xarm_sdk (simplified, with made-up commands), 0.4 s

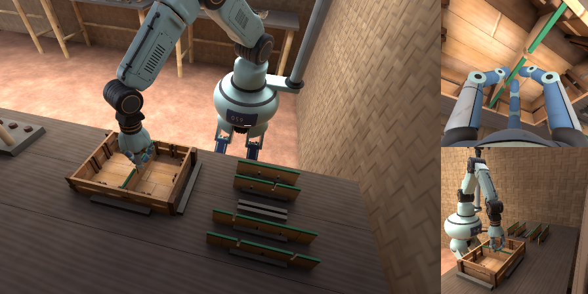R 464 -289 859, -1 -3 -100, -2 100 -3, 17, tips 0 -17 146, 15 8 146, -14 8 146. Base. Camera 879 41 1421, -70 -11 -71, -21 97 6
arm.set_servo_cartesian([464.0, -288.6, 858.7, -178.1, -0.4, -178.9])
arm.set_gripper_position(105)
arm.move_thumb(0.0, -16.9, 146.3)
arm.move_index(14.7, 8.2, 146.1)
arm.move_middle(-14.3, 8.2, 146.0)
base.move(0.0, 0.0, 0.0)

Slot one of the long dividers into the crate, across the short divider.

arm.set_servo_cartesian([473.4, -266.9, 921.0, -173.2, 9.1, -183.5])
arm.set_gripper_position(213)
arm.move_thumb(0.0, -25.9, 146.3)
arm.move_index(22.7, 13.2, 146.1)
arm.move_middle(-22.3, 13.2, 146.0)
